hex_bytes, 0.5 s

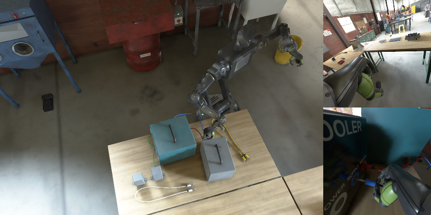R 271 2012 843, -4 85 -52, -99 -9 -7, 0, tips 17 37 106, 19 53 108, 7 45 63, -10 42 56, -22 42 51. L 1003 1702 1353, 1 91 -42, -81 26 53, 15, tips 17 -26 107, 17 -68 108, 6 -43 75, -10 -40 67, -21 -39 59. Base. Camera 2040, -5 86 51, 100 6 0

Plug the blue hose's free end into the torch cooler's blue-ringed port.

8367FC813800800800FFF8008008008008008008008008008008008008008008007FC8027FD800800800D7F800800800800800800800800800800800800800800800800800800
